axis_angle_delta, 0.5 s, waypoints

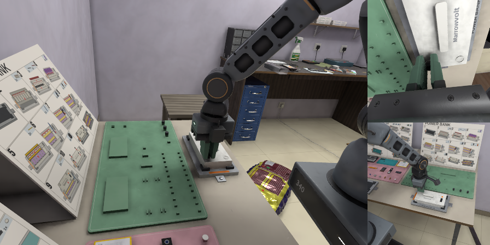R 421 -124 857, 0 0 -100, -99 -16 0, 10. Base. Camera 555 385 1192, -10 -89 -44, -99 7 9

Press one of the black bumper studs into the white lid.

position: 0.0 0.0 -1.0; gripper: 0.0
base: 0.0 0.0 0.0
